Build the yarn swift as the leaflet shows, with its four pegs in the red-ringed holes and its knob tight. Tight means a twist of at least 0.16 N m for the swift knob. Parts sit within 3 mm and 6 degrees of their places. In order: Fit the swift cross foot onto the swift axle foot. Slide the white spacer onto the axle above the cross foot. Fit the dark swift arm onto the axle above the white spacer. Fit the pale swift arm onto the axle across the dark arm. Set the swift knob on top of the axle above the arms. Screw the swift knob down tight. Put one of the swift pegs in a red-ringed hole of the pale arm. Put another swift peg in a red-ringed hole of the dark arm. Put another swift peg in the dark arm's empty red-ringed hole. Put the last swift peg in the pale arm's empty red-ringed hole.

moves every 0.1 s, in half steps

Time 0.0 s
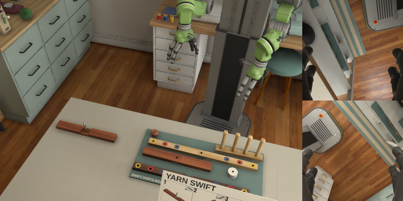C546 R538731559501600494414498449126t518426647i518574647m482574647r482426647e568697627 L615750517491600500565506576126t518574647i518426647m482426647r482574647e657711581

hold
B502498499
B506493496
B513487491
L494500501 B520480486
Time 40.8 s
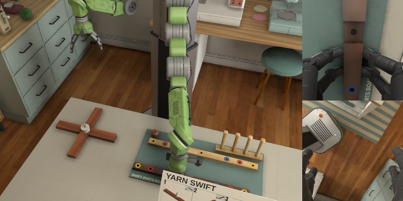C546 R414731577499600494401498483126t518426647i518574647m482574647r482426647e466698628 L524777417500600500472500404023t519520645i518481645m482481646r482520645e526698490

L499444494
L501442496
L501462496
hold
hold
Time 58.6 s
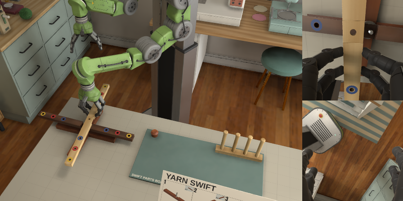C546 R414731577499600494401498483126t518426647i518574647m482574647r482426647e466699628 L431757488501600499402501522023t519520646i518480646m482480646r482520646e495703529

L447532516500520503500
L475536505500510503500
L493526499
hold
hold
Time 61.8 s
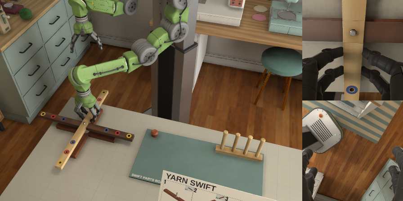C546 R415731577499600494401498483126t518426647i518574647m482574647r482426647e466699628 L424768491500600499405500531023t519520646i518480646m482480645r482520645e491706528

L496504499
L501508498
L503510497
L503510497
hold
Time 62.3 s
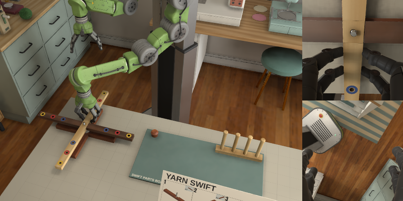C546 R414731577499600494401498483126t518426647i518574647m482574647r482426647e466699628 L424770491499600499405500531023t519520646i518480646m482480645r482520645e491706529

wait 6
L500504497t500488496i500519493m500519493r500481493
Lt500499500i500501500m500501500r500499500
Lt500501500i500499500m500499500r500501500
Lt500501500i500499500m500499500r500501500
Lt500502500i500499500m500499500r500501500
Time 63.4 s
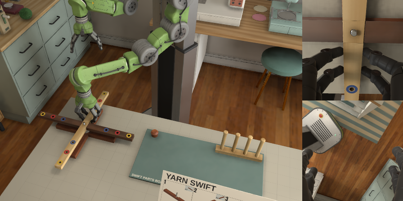C546 R415731577499600494401498483126t518426647i518574647m482574647r482426647e466699628 L425770491499600499405500531028t519522646i518478646m482478646r482522646e492706529

Lt500502500i500498500m500498500r500502500
Lt500506500i500493500m500494500r500506500
Lm500494500r500506500
hold
Li500498500
Lt500501500
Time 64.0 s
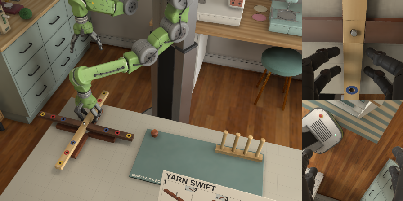C546 R414731577499600494401498483126t518426647i518574647m482574647r482426647e466699628 L425770491499600499405500531041t519528646i518471646m482472646r482528646e492706529

hold
hold
L500482497t500504500i500496500m500496500r500504500
L503460497
L509454495496496505500
L526466493491492511500
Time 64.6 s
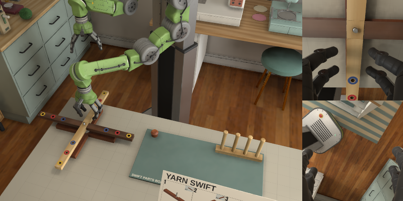C546 R414731577499600494401498483126t518426647i518574647m482574647r482426647e466699628 L426763491497600497404498529049t519532646i518468646m482468646r482532646e493705529

L549478489485486518500
L571486484481478526500
L589492481477472530500
L602494481475466534500
L612496479476464529500
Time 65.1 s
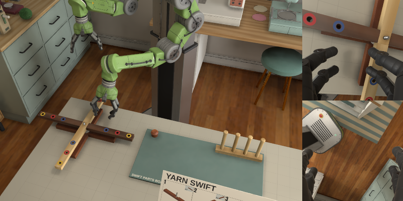C546 R415731577499600494401498483126t518426647i518574647m482574647r482426647e466699628 L446758487476594475403478510049t519533646i518467646m482468646r482532646e519714544

L615498478478462523500
L614500476480458512500
L614504476484456500500
L610508475487454487500
L604512475488454477500
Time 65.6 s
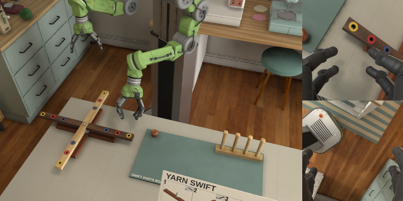C546 R415731577499600494401498483126t518426647i518574647m482574647r482426647e466699627 L473758482483588455406473482049t519533646i518467646m482468646r482532646e539715560

L597512477486454467500
L589512478484456463500
L576514480484460463500
L565516481485466464500
L547522482489476473500
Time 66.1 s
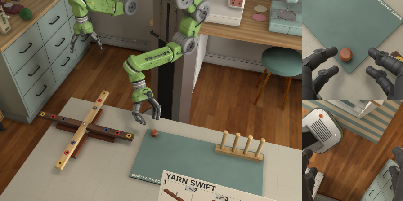C546 R415731577499600494401498483126t518426647i518574647m482574647r482426647e466699627 L495760478525580446413494451049t519533646i518467646m482468646r482532646e539714559

L533528483493484481500
L517522489
hold
hold
hold
L505524488
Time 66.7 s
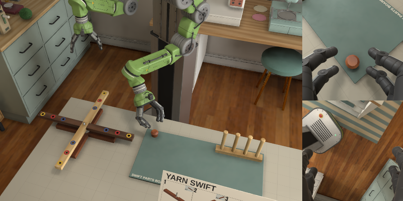C546 R415731577499600494401498483126t518426647i518574647m482574647r482426647e466699627 L500763476536576445416500445049t519533646i518467646m482468646r482532646e537715557

L508544481498500499500
L512552479
L511546481500500500500
L508538484
L506530487
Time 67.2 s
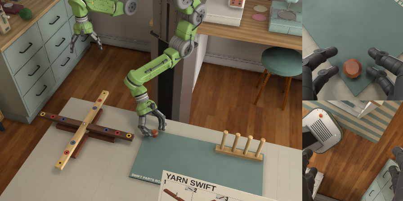C546 R414731577499600494401498483126t518426647i518574647m482574647r482426647e466699627 L503773472536575445417500445049t519533646i518467646m482468646r482532646e535718557

L504518493
L502508494
hold
hold
Lm500509500r500490500
Lm500509501r500491501
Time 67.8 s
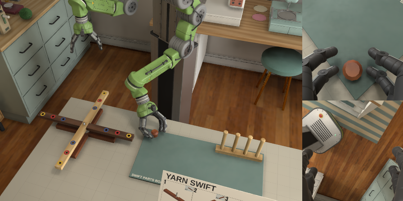C546 R414731577499600494401498483126t518426647i518574647m482574647r482426647e466699627 L503775471536575445416500445049t519533646i518467646m482469646r482531646e535718557

Lm500509501r500491501
Lm500509500r500491500
hold
Lm500508499r500492499
Lm500511498r500488498
Lm500512497r500487497
Lm500513497r500486496
Lm500515495r500485495
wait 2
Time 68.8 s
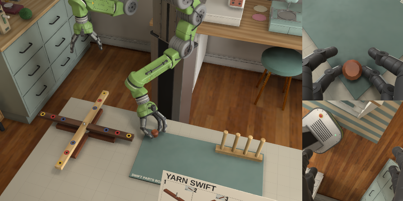C546 R414731577499600494401498483126t518426647i518574647m482574647r482426647e466699627 L503775471536575445416500445049t519533646i518467646m482478648r482521648e535718557

L500480497
L497456497
L483448499500508500500
L465456502500516500500
L435464506501528498500
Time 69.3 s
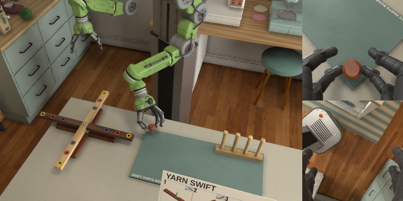C546 R415731577499600494401498483126t518426647i518574647m482574647r482426647e466699627 L500766472533575443414500450049t519533646i518467646m482478648r482521648e536716557

L408468507500540500500
L393472507500548500500
L386472506500552500500
L382472503500552500500
L381476502502554501500
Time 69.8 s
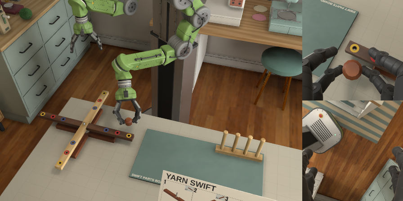C546 R414731577499600494401498483126t518426647i518574647m482574647r482426647e466699627 L469756474506575434400501492049t519533646i518467646m482478648r482521648e533716553

L379480498502554501500
L378486497502554501500
L378492497502554501500
L377496494502554501500
L379498492500554503500
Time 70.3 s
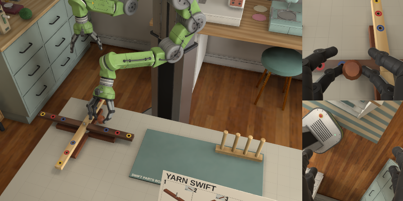C546 R414731577499600494401498483126t518426647i518574647m482574647r482426647e466699627 L438753474476575439407501538049t519533646i518467646m482478648r482521648e522716546

L381498492500554503500
L396502494502548501500
L414508493502538501500
L444522495502524501500
L473532495500514503500
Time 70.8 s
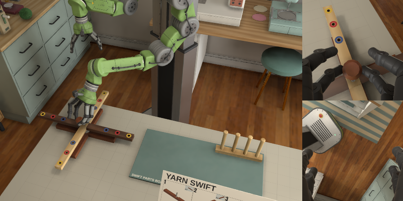C546 R414731577499600494401498483126t518426647i518574647m482574647r482426647e466699628 L416755473458576450424501565049t519533646i518467646m482478648r482521648e510715540

L491524495
hold
hold
hold
L506504502
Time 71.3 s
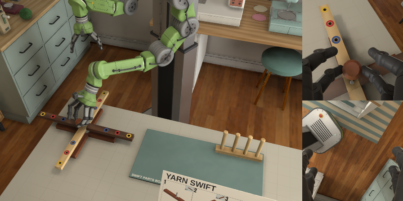C546 R415731577499600494401498483126t518426647i518574647m482574647r482426647e466699628 L415757473456575450425500566049t519533646i518467646m482478648r482521648e510716540

L511504509501500498500
L516506516
L516506516
L514508512
L506508505
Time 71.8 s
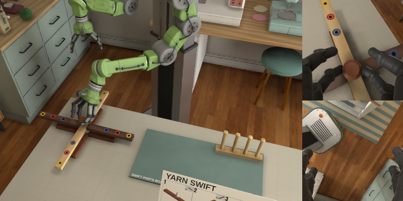C546 R415731577499600494401498483126t518426647i518574647m482574647r482426647e466699627 L419757477457575451425500566049t519533646i518467646m482478648r482521648e514716542

L503510500
L500512497
L500512497
L500512497
L500512497
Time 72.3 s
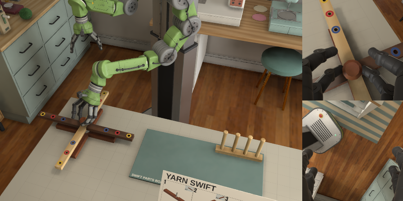C546 R414731577499600494401498483126t518426647i518574647m482574647r482426647e466699627 L419760478457575451425500566049t519533646i518467646m482478648r482521648e514717542

L501510496
L501508496
L500508497
hold
L500506497
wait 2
Lm500490500r500510500
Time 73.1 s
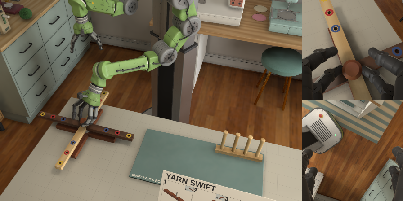C546 R415731577499600494401498483126t518426647i518574647m482574647r482426647e466699627 L419761477457575451425500566049t519533646i518467646m482478648r482521648e514717542

hold
Lm500490500r500510500
Lm500492500r500508500
Lm500498499r500503499
Lm500500499r500500499
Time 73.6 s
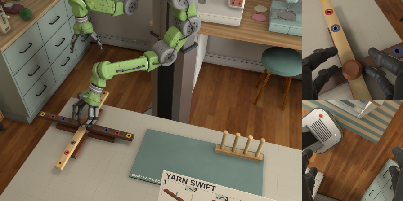C546 R415731577499600494401498483126t518426647i518574647m482574647r482426647e466699627 L419761477457575451425500566049t519533646i518467646m482468647r482532647e514717542

Lm500502499
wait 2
L500476497509492505500t500496500i500505500m500505500r500495500
L500452497517478511500
L500452497529456522500t500496500r500495500
L500472497542438527500t500496500i500505500m500505500r500495500
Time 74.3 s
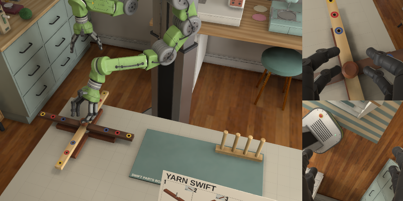C546 R415731577499600494401498483126t518426647i518574647m482574647r482426647e466699627 L419754478458577452416487553041t519529646i518472646m482473646r482527647e513716542

L498488496547428531500t500496500i500505500r500495500
L498498496547426531500t500496500m500505500r500495500
L500506497547424529500t500496500i500504500m500504500r500495500
L500504497547422529500t500496500i500504500m500504500r500495500
L500506497545420527500t500496500i500504500m500504500r500495500
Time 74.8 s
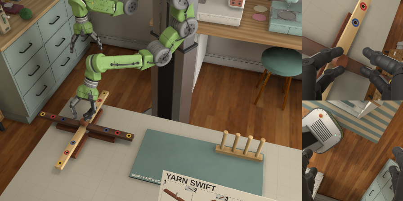C546 R414731577499600494401498483126t518426647i518574647m482574647r482426647e466699627 L419752478465585460413455481029t519523646i518478646m482479646r482520647e507715538

L501506498543418526500t500496500i500504500m500504500r500495500
L500504497540418523500t500496500i500504500m500504500r500495500
L501504496539416522500t500496500i500504500m500504500r500495500
L501506496537416521500t500496500i500504500m500504500r500495500
L500506497537414521500t500496500i500504500m500504500r500496500
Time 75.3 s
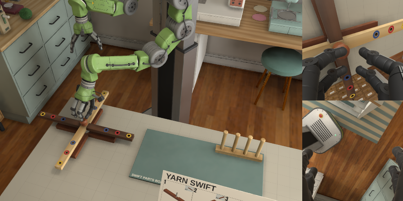C546 R414731577499600494401498483126t518426647i518574647m482574647r482426647e466699628 L420753478472591468463459416017t519517646i518483646m482484646r482513647e502714534

L500506497534414518500t500496500i500504500m500504500r500497500
L500504497534412515500t500496500i500504500m500504500
L500506497532412514500t500496500i500504500
L498506496532410514500t500496498i500507497m500507497r500492496
L500506497529410512500t500499500i500501500m500501500r500499500
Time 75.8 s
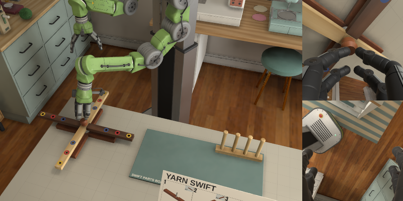C546 R414731577499600494401498483126t518426647i518574647m482574647r482426647e466699628 L420754479479595476533484407007t519511646i518488646m482489646r482510647e496712530

L500504497528410510500t500497499i500505498m500505498r500494498
L500506497526410509500t500492497i500511495m500512495r500489495
L500506497525410508500t500500501i500499501m500499501r500503501
L500506497523408504500t500499500i500501500m500503499r500498499
L500506497522408502500t500503502i500496503m500497502r500504502
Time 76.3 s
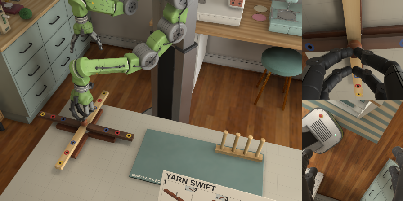C546 R414731577499600494401498483126t518426647i518574647m482574647r482426647e466699628 L420755479488598486594507466000t519508646i518493645m482492645r482507646e491710526

L500506497520406501500r500503501
L500508497518408500500
L500506497517406498500
L500506497515406497500
L500506497514410496500
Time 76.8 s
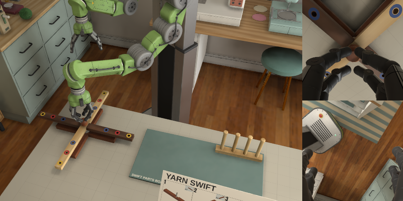C546 R414731577499600494401498483126t518426647i518574647m482574647r482426647e466699628 L420756479496600494591506540004t519510647i518490647m482490647r482510647e486708522

L500506497512420495500
L500504497507450495500
hold
L500504497
hold
hold
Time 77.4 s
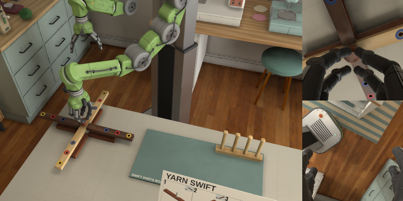C546 R414731577499600494401498483126t518426647i518574647m482574647r482426647e466699628 L421756479500600500564500577004t519510647i518490647m482490647r482510647e484707520

L498512496
L498522496
L498524496
L500520497500506500500
L500514497500542500500
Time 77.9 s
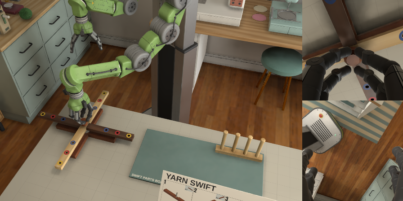C546 R414731577499600494401498483126t518426647i518574647m482574647r482426647e466699628 L420759479500600500565500576004t519510647i518490647m482490647r482511647e484707520

L501512498500582500500
L501512498501606498500
L500512497501612498500m500499500r500498500
L500512497501612498500i500501499
L501512498501612498500
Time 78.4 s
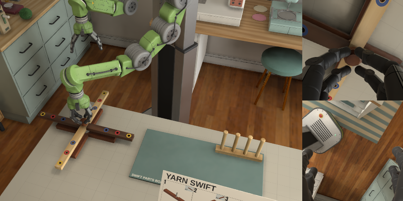C546 R414731577499600494401498483126t518426647i518574647m482574647r482426647e466699627 L420759479499600499600501502005t519510647i518489647m482490647r482512647e484706520

L501512498501612498500r500497499
L501512498501612498500i500502499r500497499
L501512498501612498500r500496499
L501512498500612500500i500503500
L501510498500612500500i500504500
